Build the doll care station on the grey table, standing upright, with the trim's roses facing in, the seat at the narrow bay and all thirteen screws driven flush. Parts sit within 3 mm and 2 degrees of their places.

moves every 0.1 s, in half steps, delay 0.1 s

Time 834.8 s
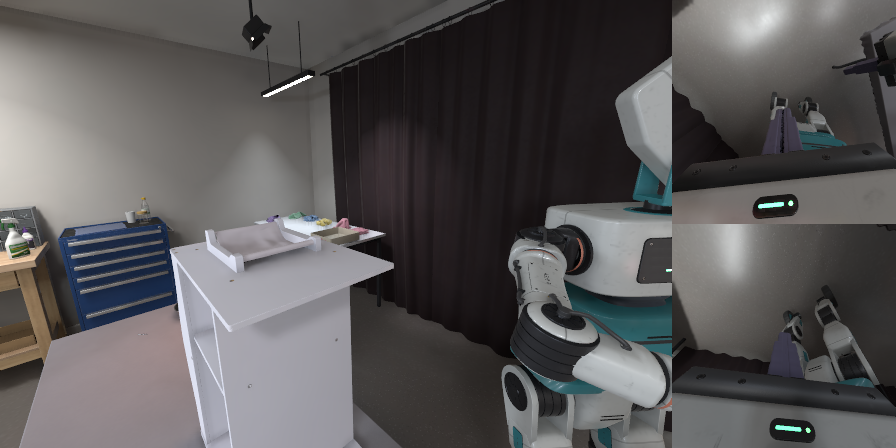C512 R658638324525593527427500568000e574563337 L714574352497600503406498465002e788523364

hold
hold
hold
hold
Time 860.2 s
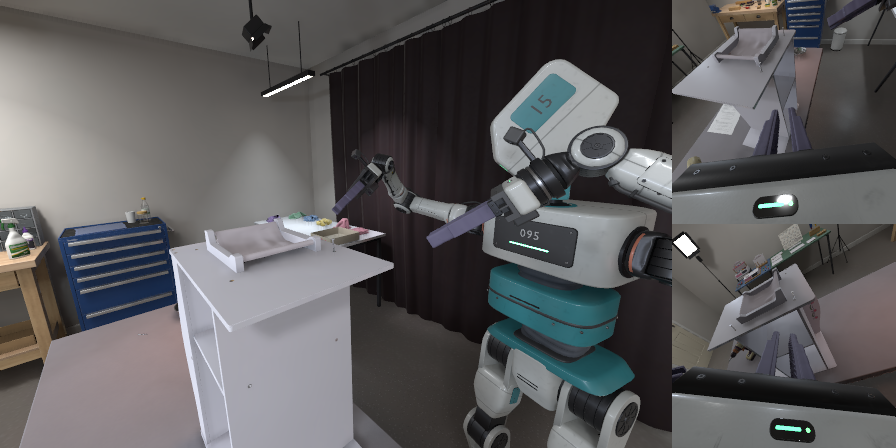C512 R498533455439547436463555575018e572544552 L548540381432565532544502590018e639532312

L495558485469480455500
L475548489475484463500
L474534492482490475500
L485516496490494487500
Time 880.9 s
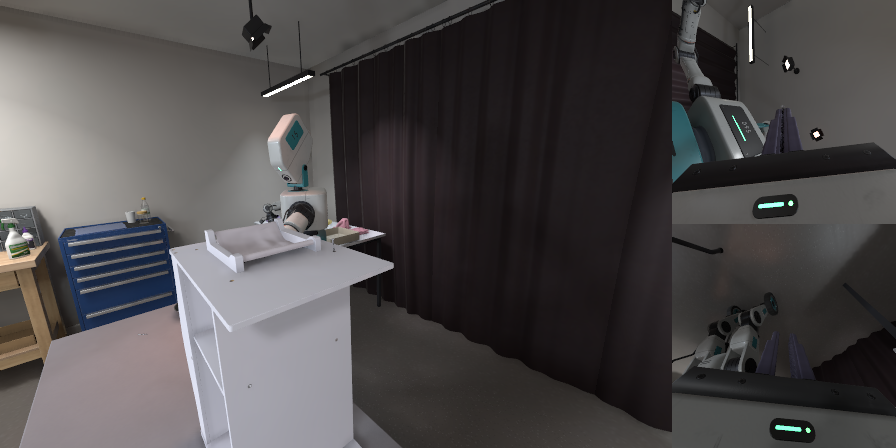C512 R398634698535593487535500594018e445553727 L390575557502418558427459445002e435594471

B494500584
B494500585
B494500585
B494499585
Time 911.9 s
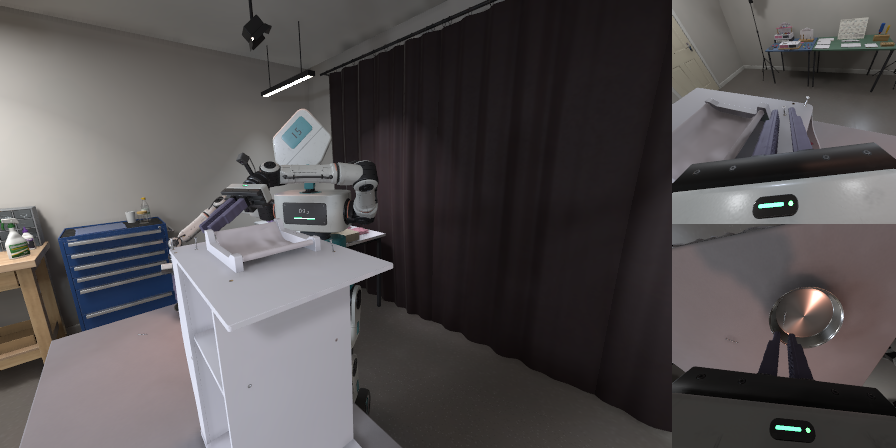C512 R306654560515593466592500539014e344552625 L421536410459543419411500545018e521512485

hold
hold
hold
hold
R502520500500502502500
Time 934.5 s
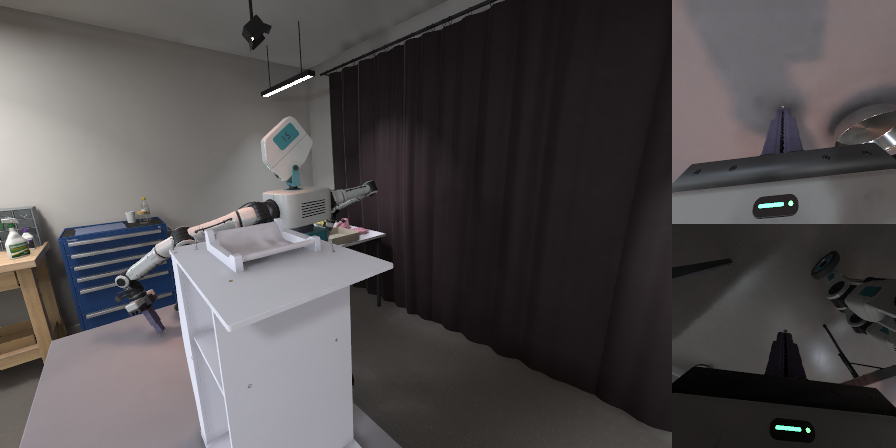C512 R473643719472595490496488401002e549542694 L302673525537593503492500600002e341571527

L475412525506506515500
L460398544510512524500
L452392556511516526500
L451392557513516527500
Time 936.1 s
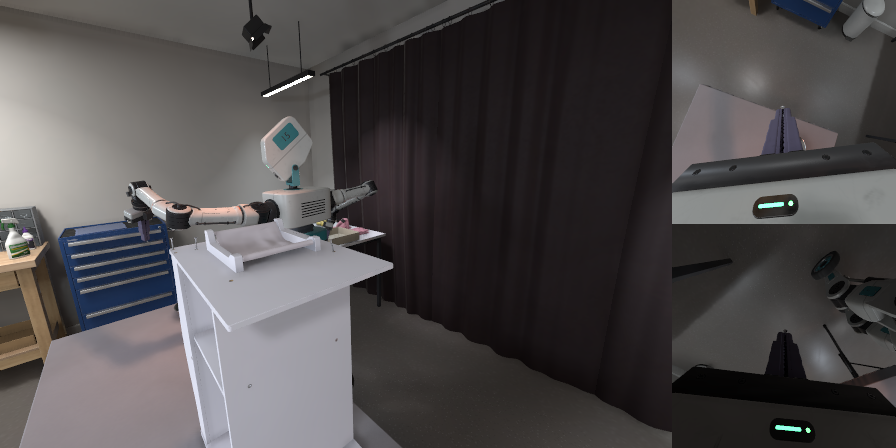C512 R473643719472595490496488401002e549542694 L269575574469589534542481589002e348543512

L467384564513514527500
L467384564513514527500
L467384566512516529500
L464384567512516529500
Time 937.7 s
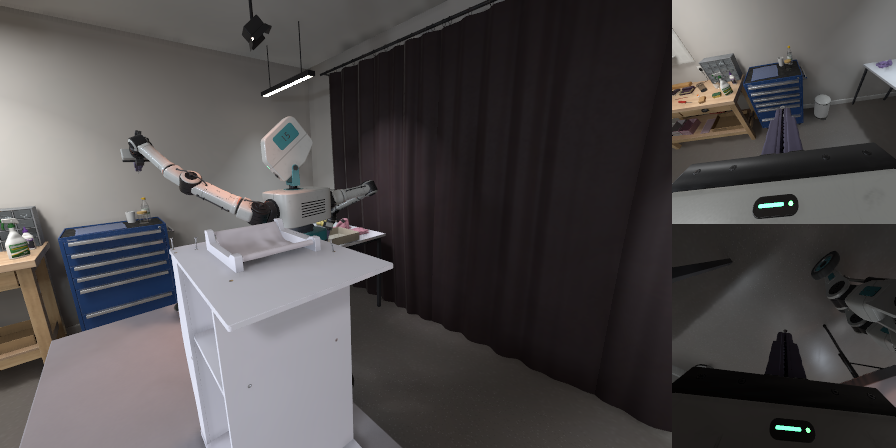C512 R473643719472595490496488401002e549542694 L244500617442542570577500564002e341516554

hold
L500500500 B497500500
B493500499
B488500498
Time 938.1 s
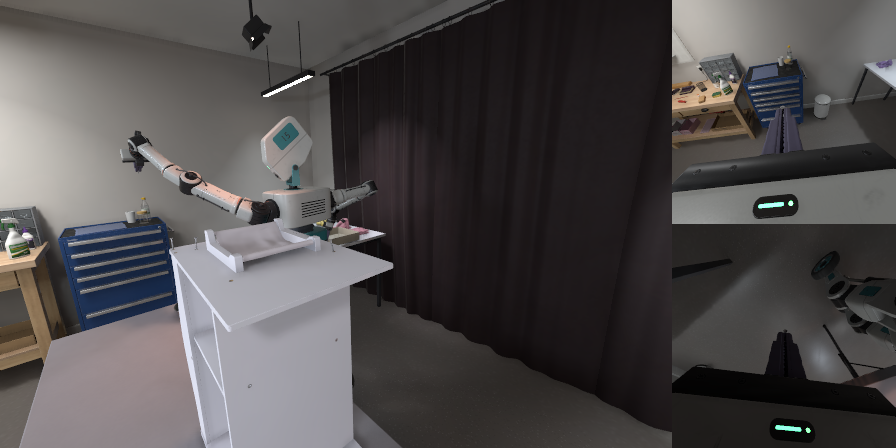C512 R473643718472595490496488401002e550542693 L244501617442543570577500564002e341516554

B483500497
B478500496
B473500495
B469500495
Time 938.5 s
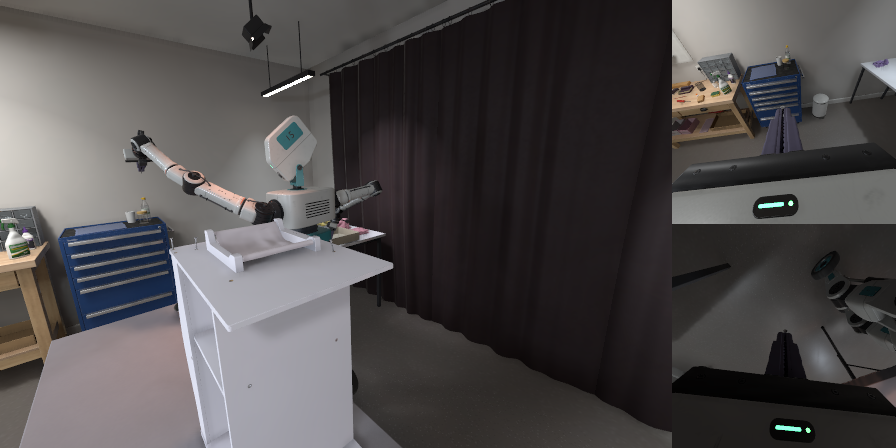C512 R482643712472595490494488401002e559542686 L252500613443543571578500563002e349516549

B465500494
B460500493
B456501492
B452501492
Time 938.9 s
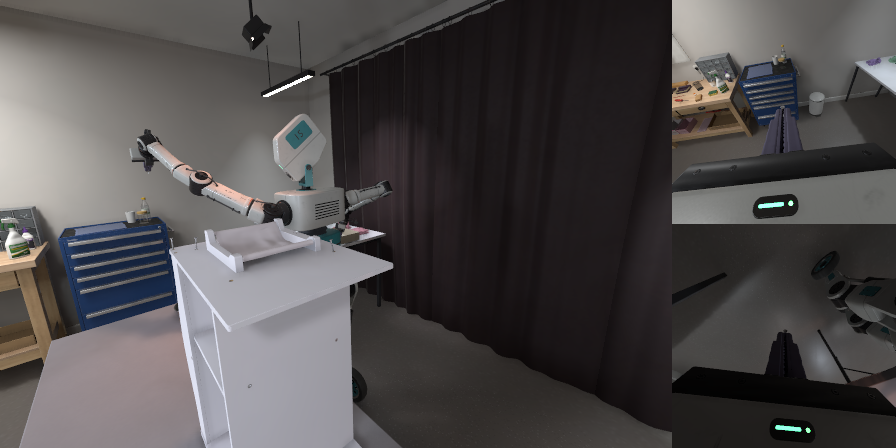C512 R496643702472595491493488401002e570542677 L264501608445543572579500561002e358516543

B449500491
B445500490
B442501490
B439501490
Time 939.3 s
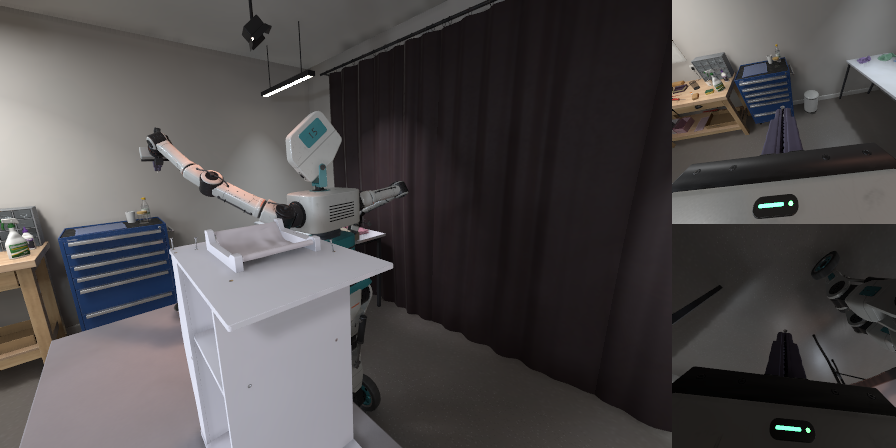C512 R520643684471595492489488401002e595542654 L285500597447543573581500559002e378516528

B436501489
B434500488
B432500488
B430501488
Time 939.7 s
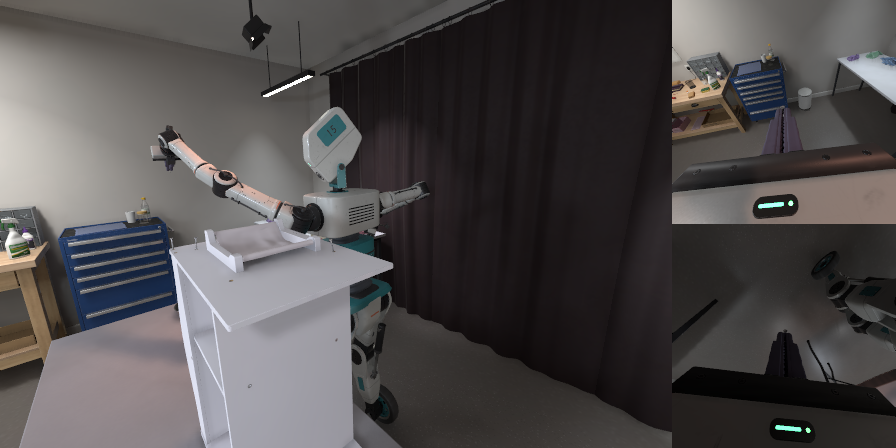C512 R542643666471595493486488402002e613542637 L304500586449542575583500556002e393516517

B429501488
B428501488
B426501487
B426501487
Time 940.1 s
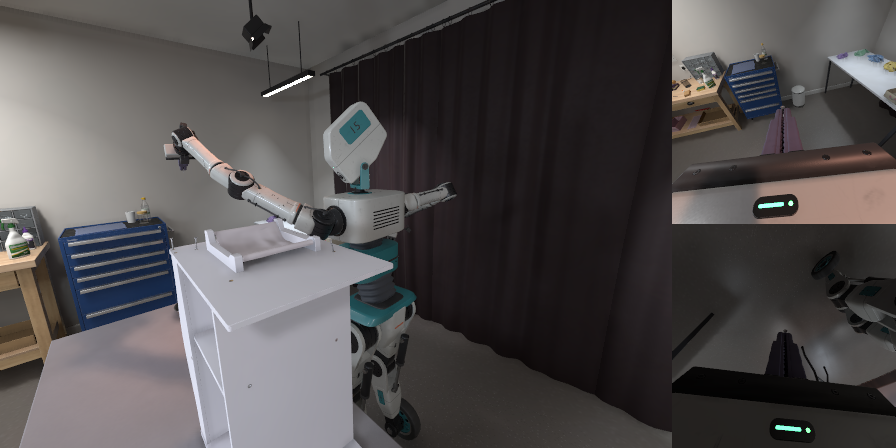C512 R569643643471595494483488402002e638542611 L328500572452542577585500553002e414516499

B426501487
B426501487
B427501487
B428501488
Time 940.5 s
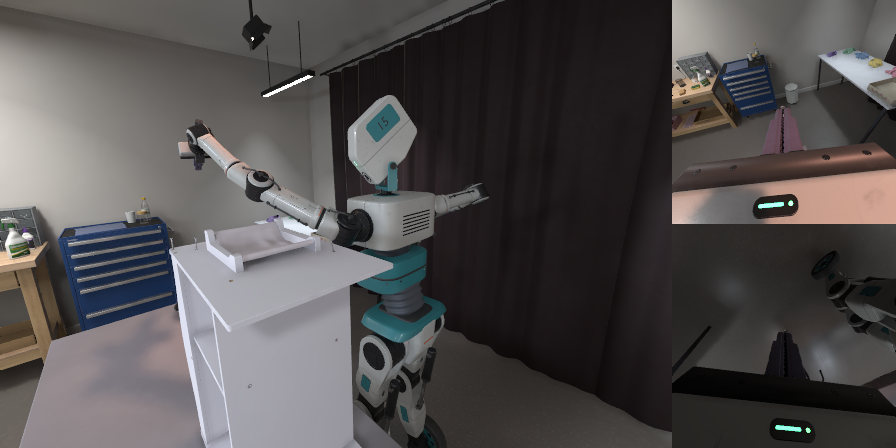C512 R596643617470595495479488403002e664542583 L353500556455542579587500549002e436516480

B429501488
B430500488
B432500488
B434501488
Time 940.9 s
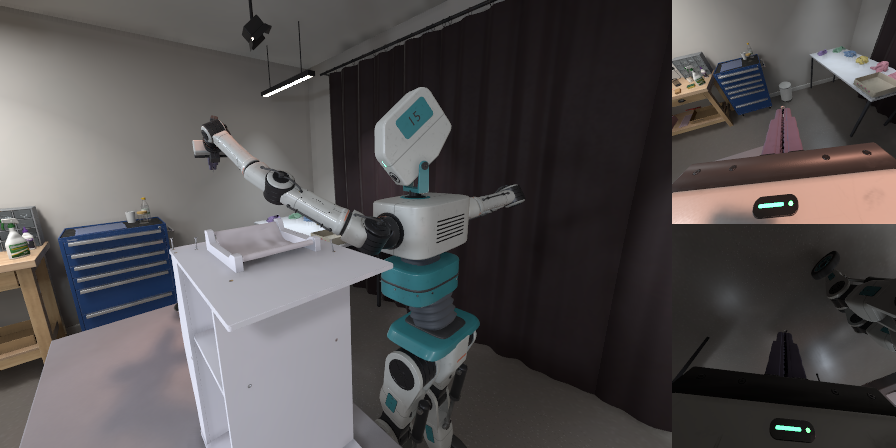C512 R623643589470595496475488404002e693542548 L378500538458542581589500546002e460516457

B437501489
B439501490
B442500490
B446500490
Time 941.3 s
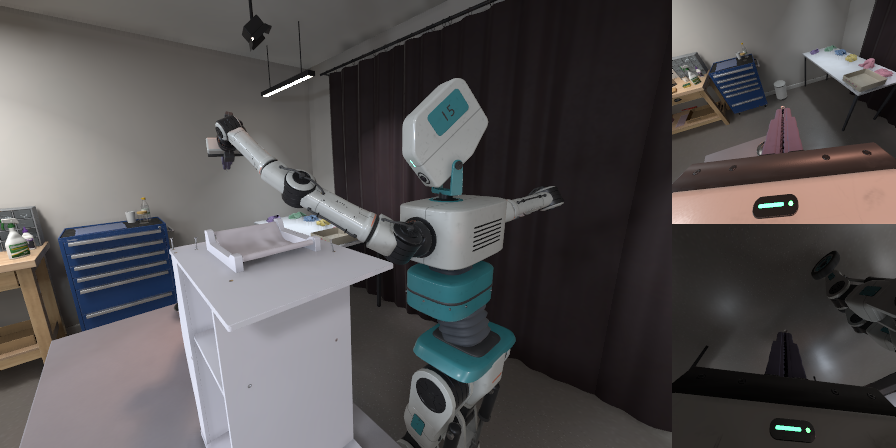C512 R644643566470595497472488405002e712542523 L397500524461542582590500543002e476516439

B450500491
B453501492
B456501493
B461500493
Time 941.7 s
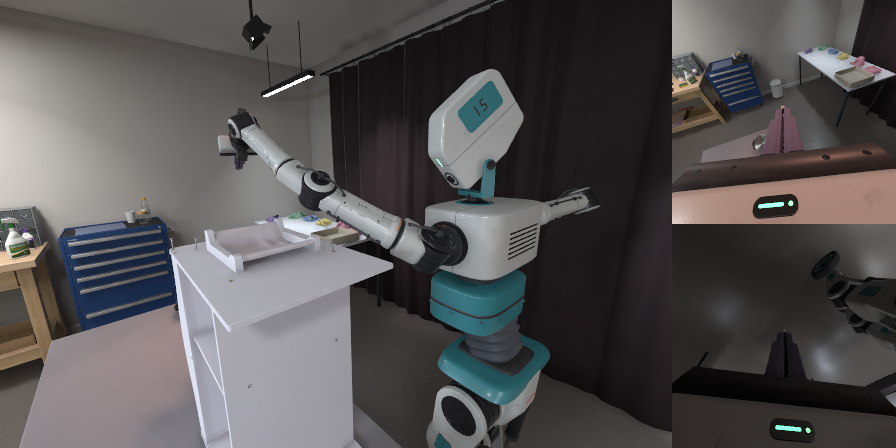C512 R658643550470595498469488406002e723542508 L410500513463542583591500541002e486516429

B465500494
B470500495
B474500496
B479500496
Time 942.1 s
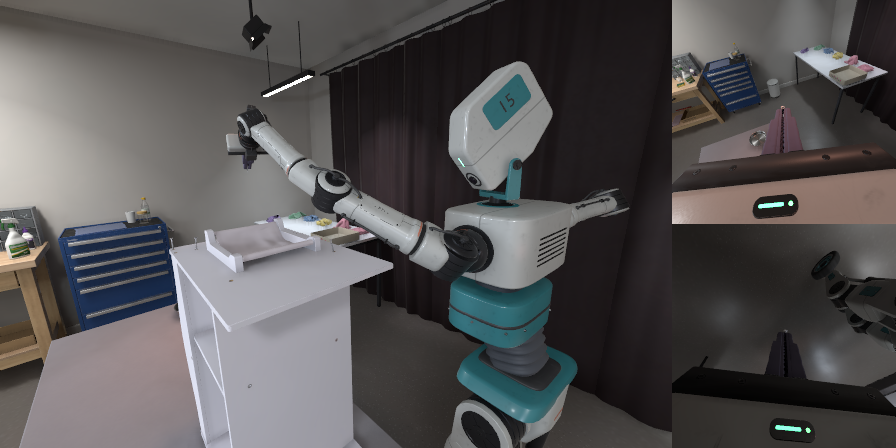C512 R668643537470595499468488406002e734542493 L420500505464542583592500539002e495516418

B484500497
B489500498
B494500499
B498500501
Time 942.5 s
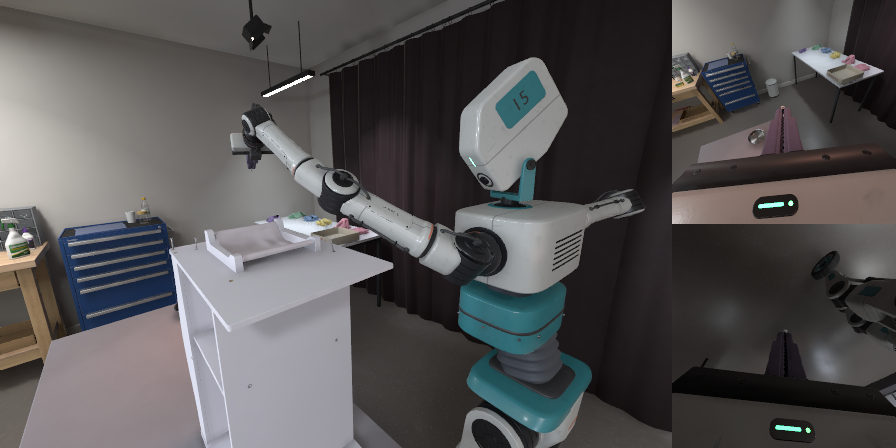C512 R673643532470595499467488406002e739542485 L424500501465542584592500538002e499516413

B500500510
B501500523
R498500500 L498500498 B501500537
L497500495 B501500549
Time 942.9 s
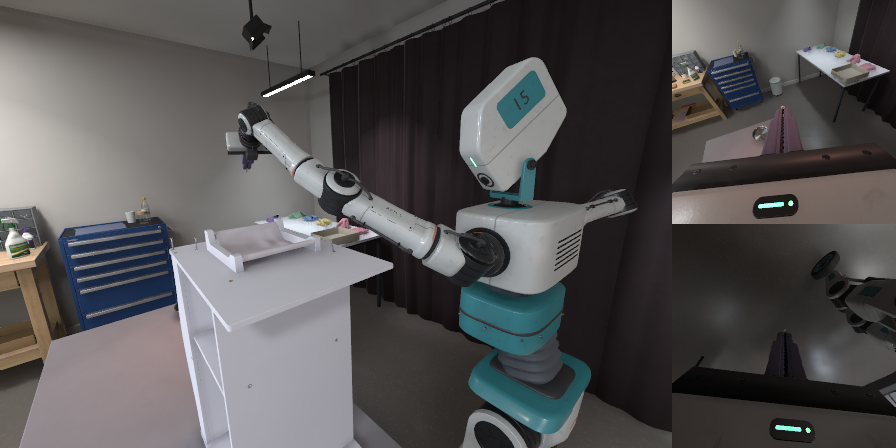C512 R665643535470595497473488404002e735542493 L419500488460543581590500544002e500516405

B501500558
L499500496 B502500565
R499500502 B502500571
R497500501 B502500574
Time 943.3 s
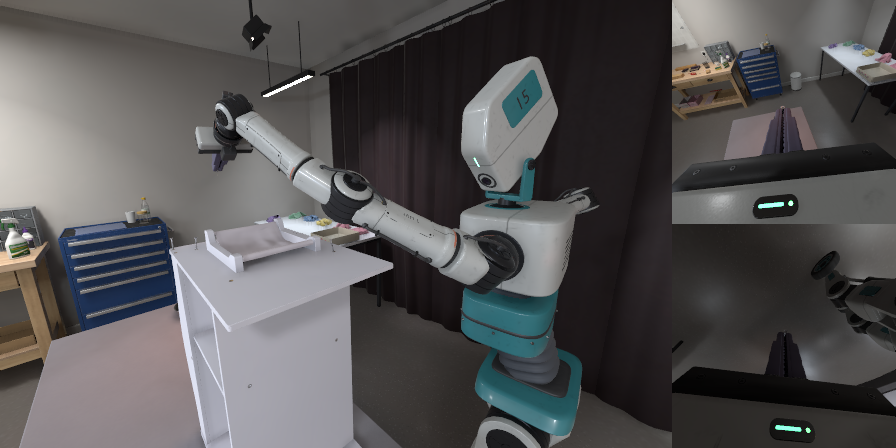C512 R645643541471595492489488401002e723542509 L410500453447542573581500559002e503516389

B502501574
B503501571
B502500565
B502500557
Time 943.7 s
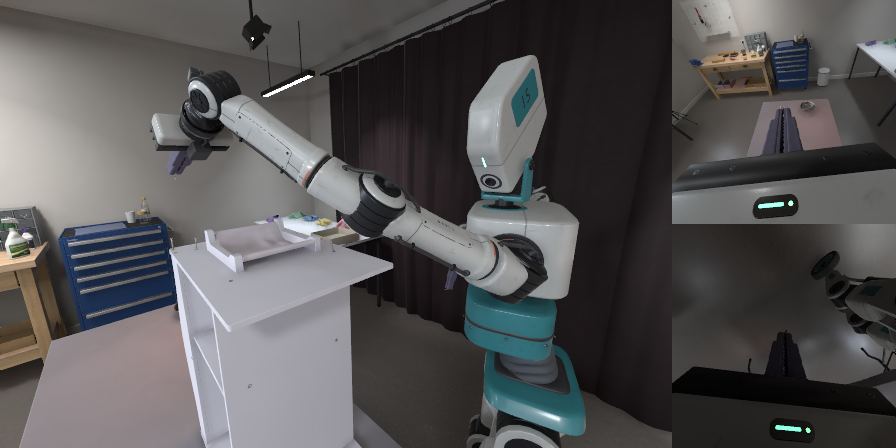C512 R614643544474596485514488402002e694542534 L408501401431542558564500577002e515516358

R503500500 L502498504 B501500548
B501500536
R501500501 B501500523
L500500503 B500500510
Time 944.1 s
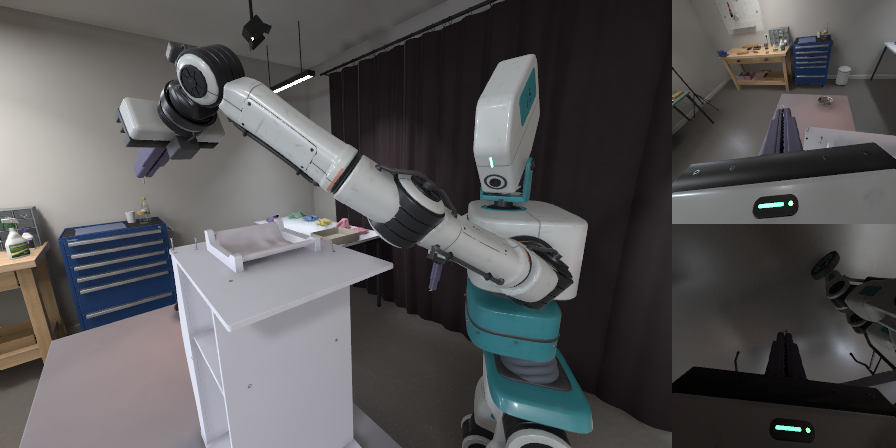C512 R600643542476595482525488404002e681542541 L411500377424542550555500583002e523516347

R501500501 L499500507
hold
hold
R500500500
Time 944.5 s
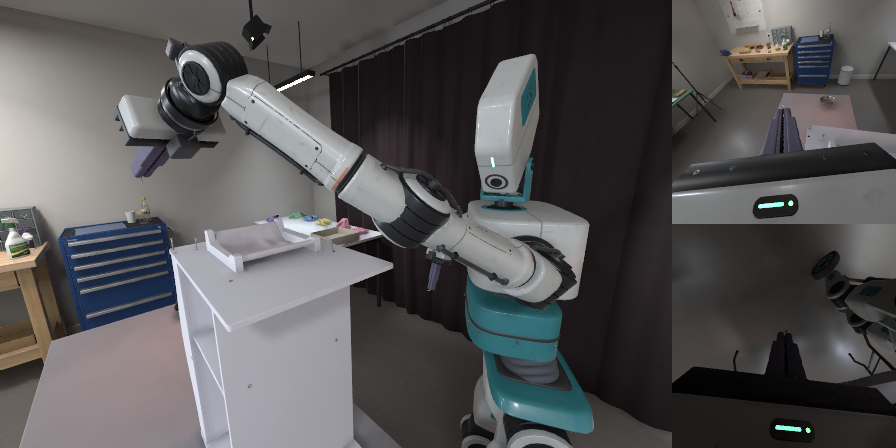C512 R600643542476595482525488404002e681542541 L412500377424542550555500584002e523516347

hold
hold
hold
L493526510
L487554521
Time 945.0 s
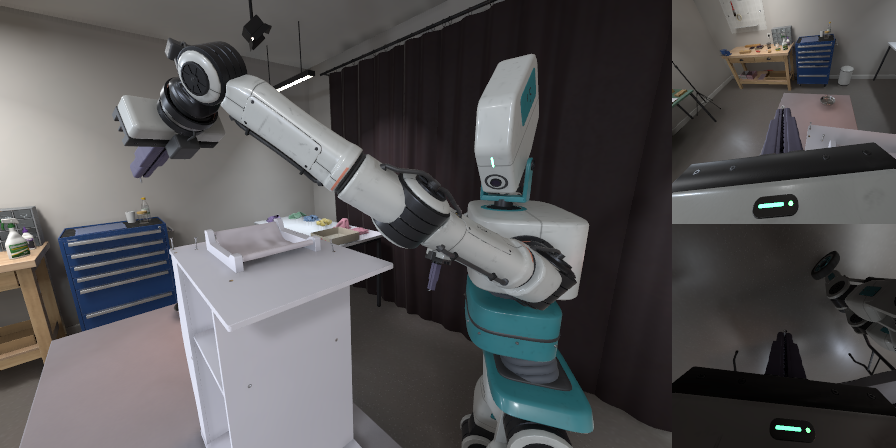C512 R600643542476595482525488404002e681542541 L412500377424542550555500584002e523516347

L481578529
L478590535
L478586535500500500500
L483574531
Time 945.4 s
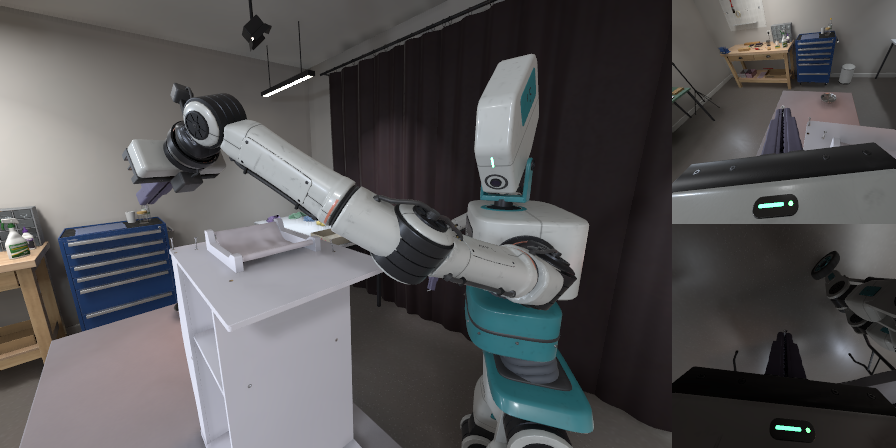C512 R600643542476595482525488404002e681542541 L408516383424542549554500584002e522527338

L487558521
L490542515
L496522507
L500506503
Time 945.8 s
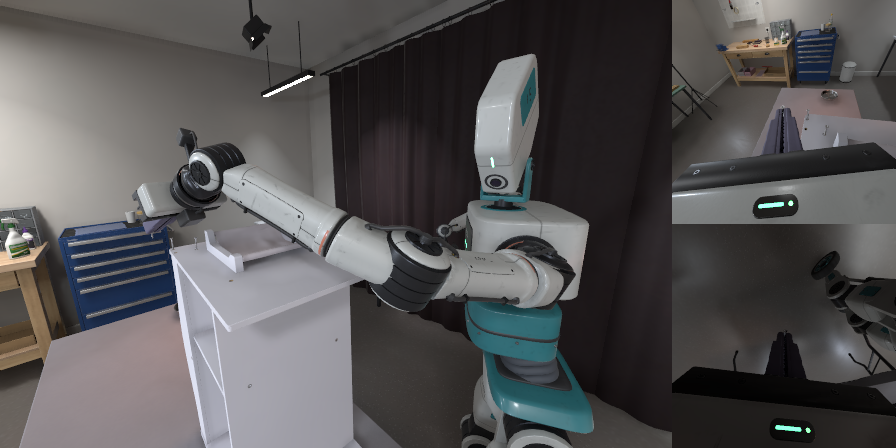C512 R600643542476595482525488404002e681542541 L404529388424542549554500584002e520534336

hold
hold
hold
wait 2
L508510517
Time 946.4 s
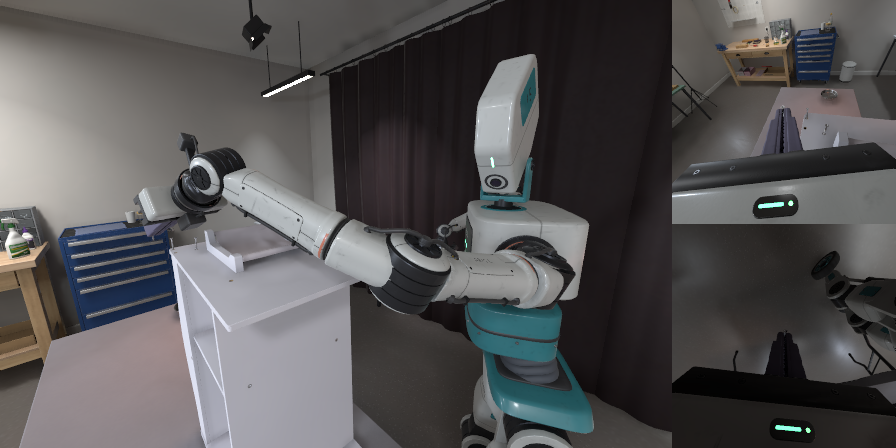C512 R600643542476595482525488404002e681542541 L404530389424543549554500584002e520534336

L517522534
L519530540
L518528536501500499500
L512526524
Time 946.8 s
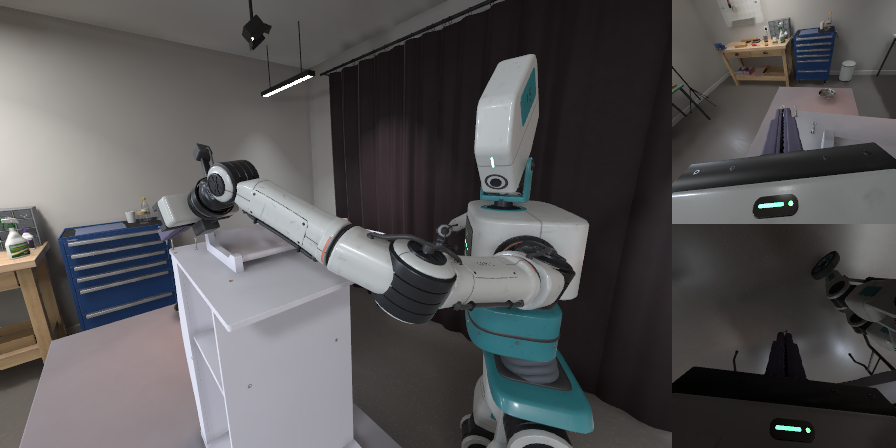C512 R600643542476595482525488404002e681542541 L408535396424543549554500584002e521536333

L506526511
L501524501
L500518500
L500516500
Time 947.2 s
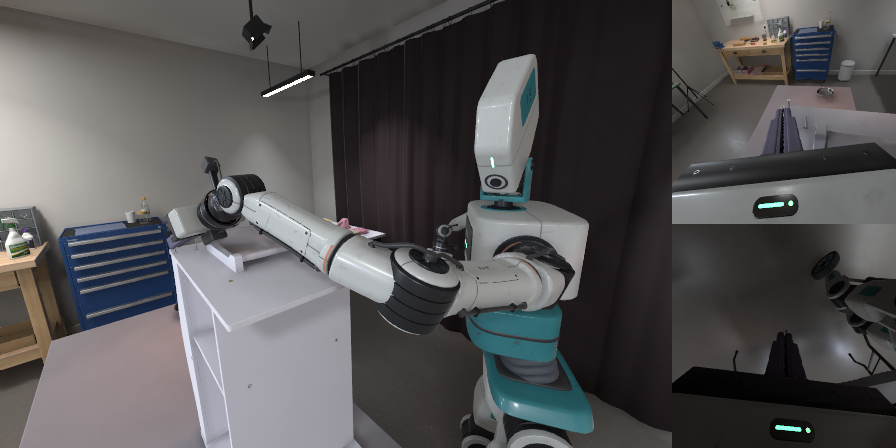C512 R600643542476595482525488404002e681542541 L409540398424543549554500584002e522538332

L500514500
L500508500
hold
hold
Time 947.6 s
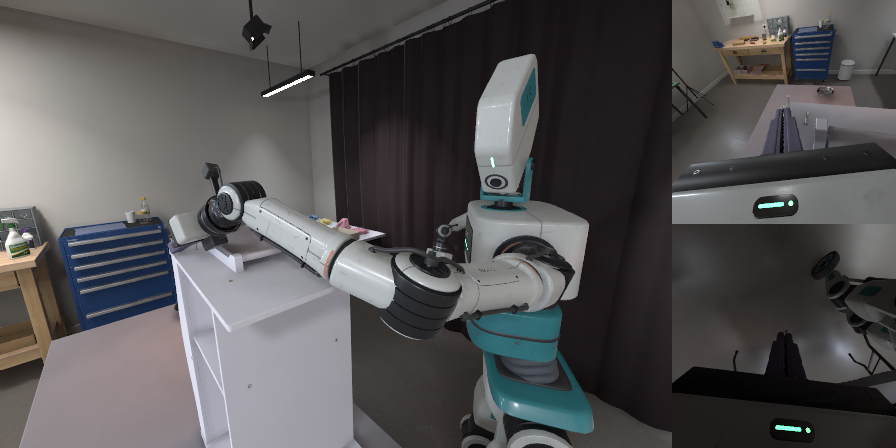C512 R600643542476595482525488404002e681542541 L409542398424543549554500584002e522539331

hold
L500500500500498500516
hold
hold
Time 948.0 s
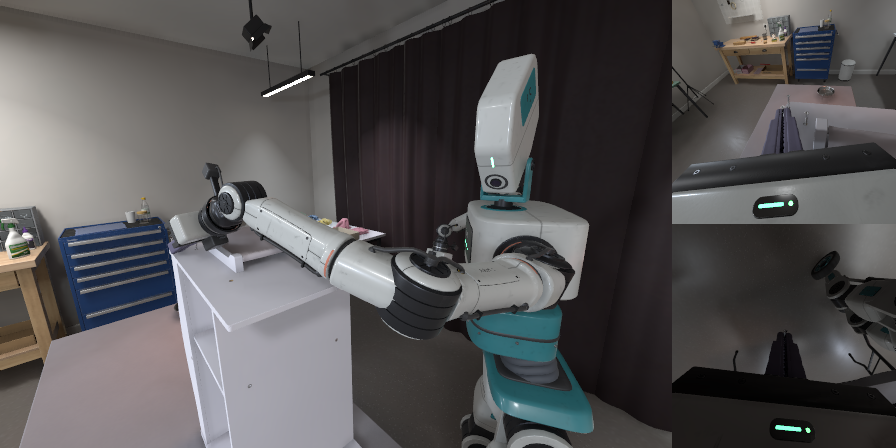C512 R600643542476595482525488404002e681542541 L409542398424543549554500584002e522539331

hold
hold
hold
hold
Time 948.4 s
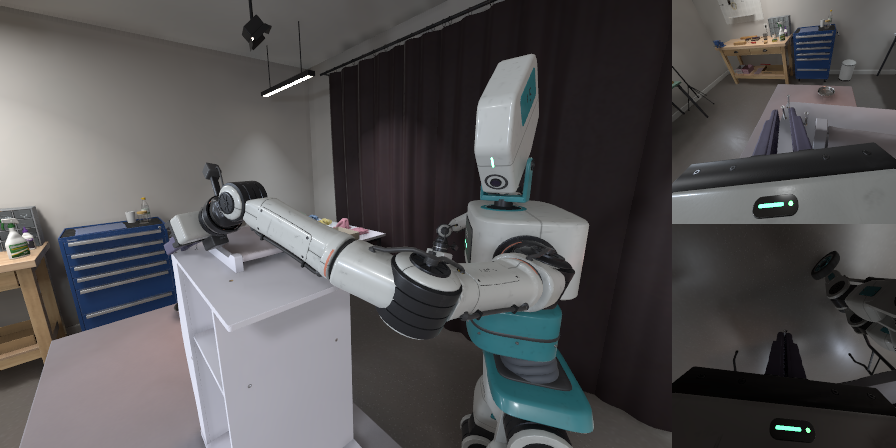C512 R600643542476595482525488404002e681542541 L409542398424543549554500584018e522539331

hold
hold
hold
hold
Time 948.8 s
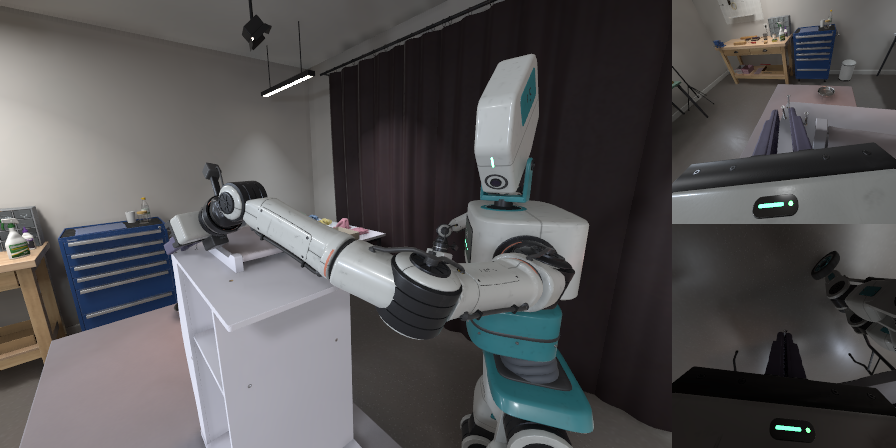C512 R600643542476595482525488404002e681542541 L409542398424543549554500584018e522539331

hold
R469498514506484506500 L507494496
R432496527514466512500 L514486489500502500500
R403490538521454513500 L519480488
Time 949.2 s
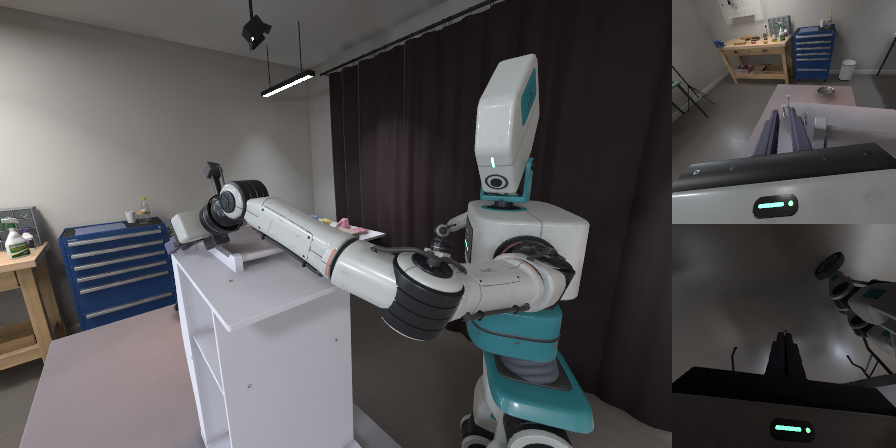C512 R593642545474595483538494408002e676544545 L411540397424543549554500584018e523539329

R386482544527448516500 L519480488
R378472544528448517500 L521478482
R378464541529450516500 L526478478
R381454535532452516500 L529478469500502500500
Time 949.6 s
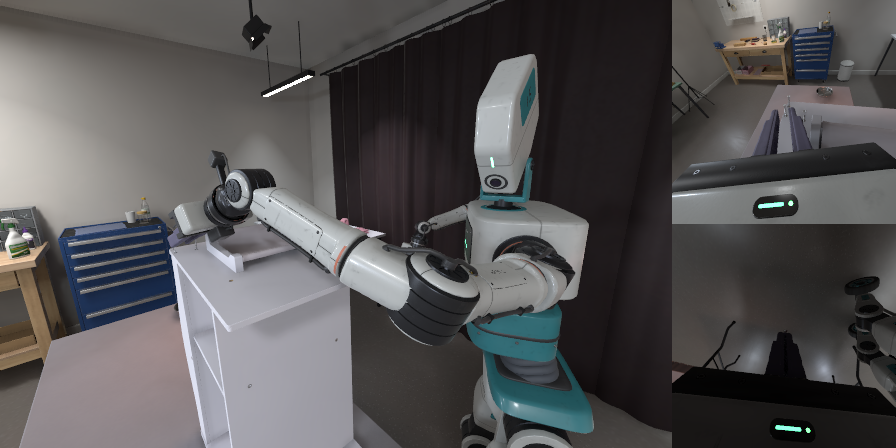C512 R567637554468594491570517430002e660552555 L415536393424543549554500584018e526538325

R382446531534452515500 L532478461
R385438525534456512500 L535480455
R388432523534458512500 L535482455497500500500e532498466
R391426520534460512500e423504513 L536482457
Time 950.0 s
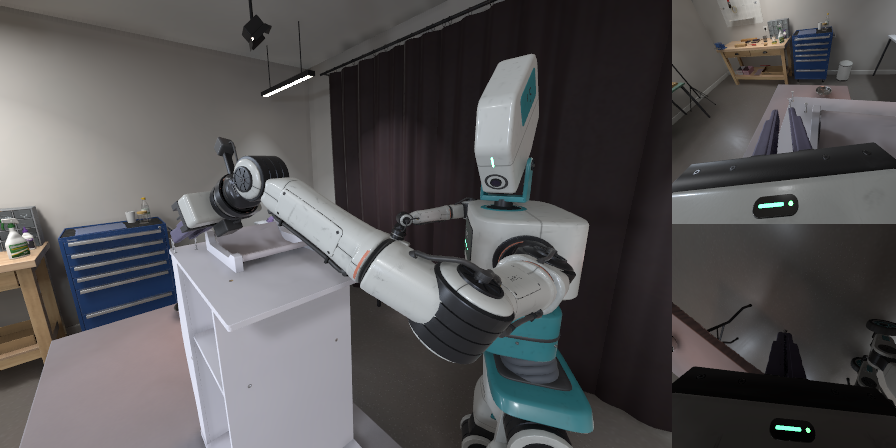C512 R544625560462592501585536460002e648556559 L422532385424542550555500584018e530539320

R394418514535462510500e422492509 L539482460
R399412509537464509500 L543484461497502500500
R405408506537466509500 L546486464
R409402502535468508500 L549486467497500500500
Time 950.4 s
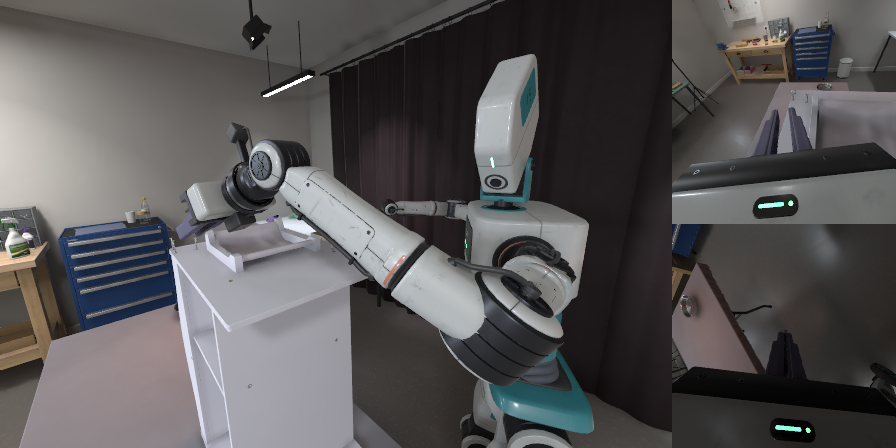C512 R519604562452587514588548502002e626555560 L432528375424543549555502583018e538540312

R415398496537470506500 L551488472494500500500
R419394492538472508500 L553492477494502500500
R424390488538474508500 L555492482494502500500
R431386483538474505500 L560496490494502500500
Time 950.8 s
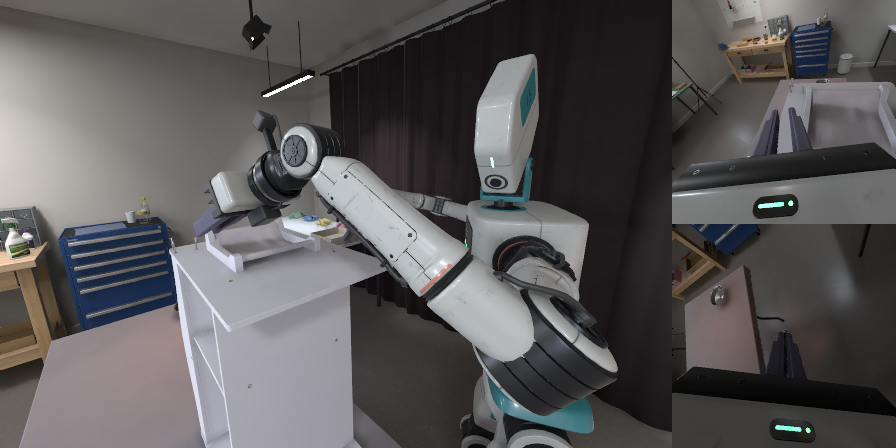C512 R501581561444579526582547534002e610549558 L444525370424545548555506583018e545542306

R437386478538476505500e444452477 L561498497494502500500
R442384475538478505500 L558502502494502500500
R449380471538480505500 L556504509494502500500
R455380465540482503500 L554506515494500500500
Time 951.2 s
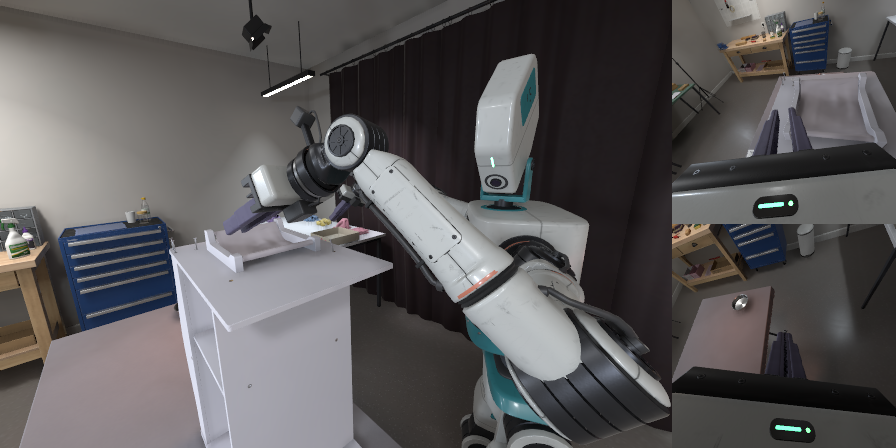C512 R490558556438570536573537557002e600541553 L455525370424546546556509582018e549545303

R461378463540484503500 L548508518494500500500
R467378457540484503500 L541508519494502500500
R472380454538486505500 L537508517
R479388456537490503500e478442457 L531506517497502500500
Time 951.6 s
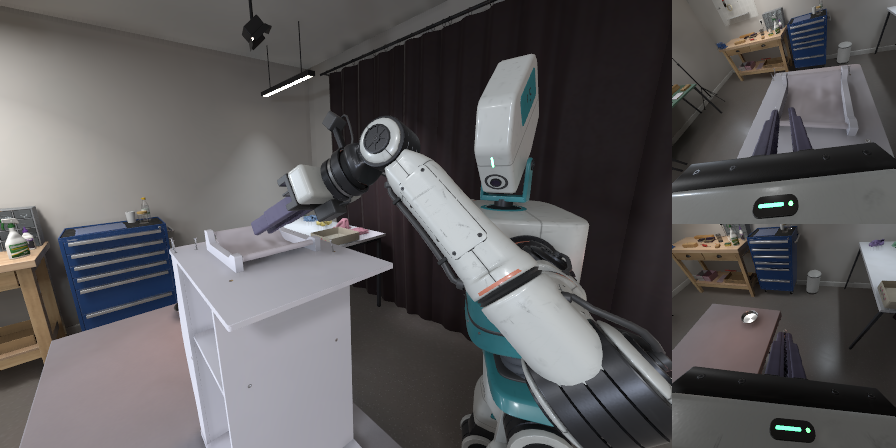C512 R481528546430554547563516576002e588526542 L466527374424547545556513582018e552547301

R486400457533492502500 L525506514
R492422466524492502500 L521506513497502500500
R495446474516494502500 L517504512
R497472489510498502500 L508502509499500499500
